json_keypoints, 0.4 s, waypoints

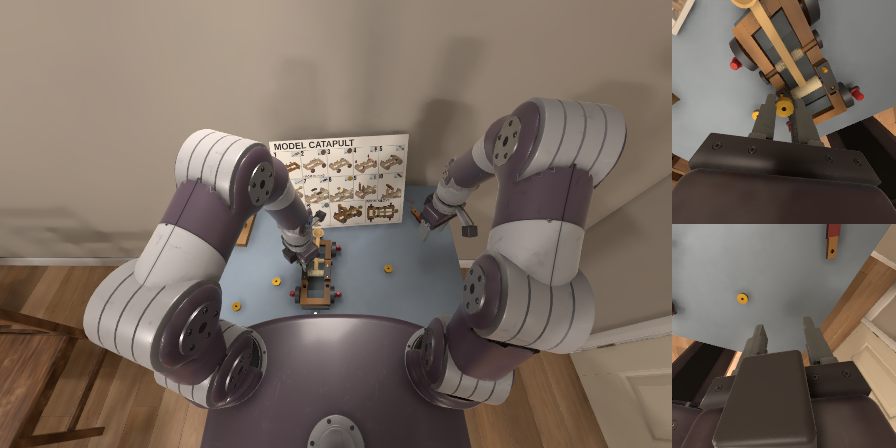R 395 -261 171, 0 1 -100, 52 -85 -1, 53. L 335 91 96, -1 1 -100, -71 -70 0, 25. Base. Head 0 57. Camera 12 -2 807, 54 0 -84, 0 -100 0
{"right": {"points": [395.5, -261.6, 291.3, 376.0, -229.8, 171.5, 414.1, -291.9, 171.0]}, "left": {"points": [336.3, 89.6, 216.5, 319.3, 75.6, 96.4, 351.3, 107.0, 96.6]}, "base": [0.0, 0.0, 0.000], "head": [0.000, 1.001]}

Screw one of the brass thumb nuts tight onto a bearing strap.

{"right": {"points": [395.5, -260.4, 291.6, 375.9, -228.7, 171.8, 414.2, -290.7, 171.3]}, "left": {"points": [336.9, 89.5, 208.7, 328.8, 82.6, 88.8, 343.7, 97.3, 88.7]}, "base": [0.3, -0.3, 0.000]}
